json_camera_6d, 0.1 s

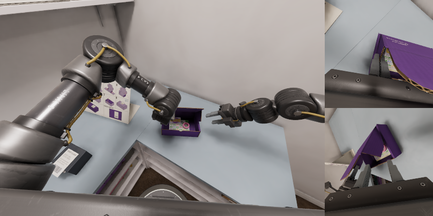R 259 57 573, -52 23 82, 69 68 25, 44. L 11 50 649, 4 12 99, 100 1 -4, 2. Base. Head 3 48. Camera 660, 0 -67 -74
{"right": {"position": [0.259, 0.057, 0.573], "rotation": [0.503, -0.698, 0.510, 0.691, 0.679, 0.248], "gripper": 0.044}, "left": {"position": [0.011, 0.050, 0.649], "rotation": [0.017, -0.992, 0.122, 0.999, 0.011, -0.043], "gripper": 0.002}, "base": [0.000, 0.000, 0.000], "head": [0.052, 0.838]}

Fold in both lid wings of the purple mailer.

{"right": {"position": [0.275, 0.048, 0.568], "rotation": [0.516, -0.526, 0.676, 0.495, 0.827, 0.265], "gripper": 0.044}, "left": {"position": [0.012, 0.050, 0.649], "rotation": [0.014, -0.993, 0.121, 0.999, 0.009, -0.045], "gripper": 0.000}, "base": [0.000, 0.000, 0.000], "head": [0.052, 0.838]}
